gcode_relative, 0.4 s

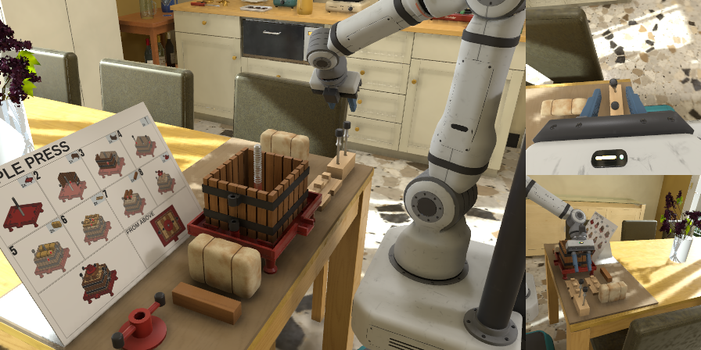R 347 -225 210, -2 -65 -76, -100 0 3, 45. Camera -9 914 625, 40 -79 -46, -89 -46 0

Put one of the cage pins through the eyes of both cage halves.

G91 G1 X-0.9 Y-11.5 Z-1.3 A-1.6 B0.1 C0.2 S44.9
